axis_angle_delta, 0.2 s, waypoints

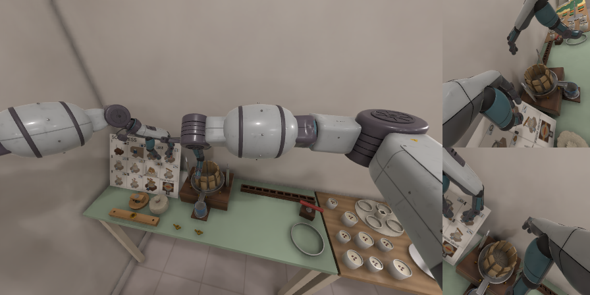R 637 135 293, 4 0 -100, 100 -3 4, 119, tips 21 -45 130, 30 160 130, 6 160 132. L 682 338 263, 1 0 -100, -62 78 0, 20, tips 22 -38 153, 33 -78 154, 9 -78 155. Base. Head 6 38. Camera 155 10 746, 78 8 -62, 11 -99 0

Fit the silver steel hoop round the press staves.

right position: -1.6 -5.1 -0.5; rotation: -0.04 0.21 0.98 2.7; thumb: 0.0 0.9 0.9; index: 0.0 -0.9 0.9; middle: 0.0 -0.9 0.8
left position: 0.0 0.0 0.1; rotation: 0.91 -0.32 0.28 0.1; gripper: 2.0; thumb: 0.0 0.0 0.0; index: 0.0 -0.1 0.0
base: 0.0 0.0 0.0
